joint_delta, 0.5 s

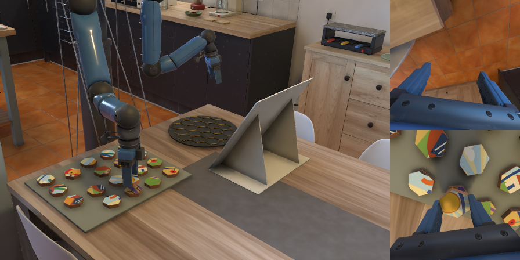R joints 28 27 77 0 -103 -53, 531 -460 812, 0 0 -100, -42 91 0, 53. L joints 52 -9 132 0 -110 0, 276 466 864, 14 18 -97, -79 62 0, 94. Torso joints 640. Base. Camera 1376 -1329 1568, -51 75 -43, 82 57 3

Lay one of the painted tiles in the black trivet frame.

R335428612501458892490 L500500500501500500500 B500500500
